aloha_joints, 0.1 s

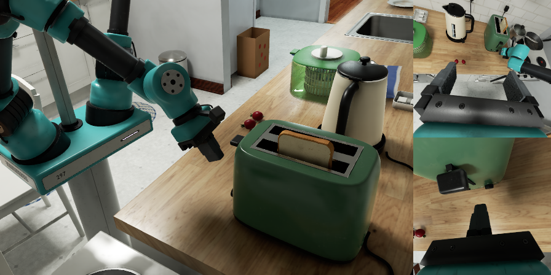R joints -22 37 107 -64 21 69, 698 -35 112, 51 15 -85, 12 -99 -10, 0. L joints -40 -22 132 -64 42 -110, 387 205 436, 84 -11 -54, -4 -99 13, 94. Camera 1140 -538 596, -57 62 -55, 76 65 -6
[-0.701, -0.382, 2.313, -1.112, 0.739, -1.913, 1.00, -0.376, 0.640, 1.875, -1.120, 0.373, 1.203, 0.00]

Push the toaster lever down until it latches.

[-0.701, -0.382, 2.313, -1.113, 0.739, -1.912, 1.00, -0.450, 0.613, 1.788, -0.964, 0.526, 1.045, 0.00]
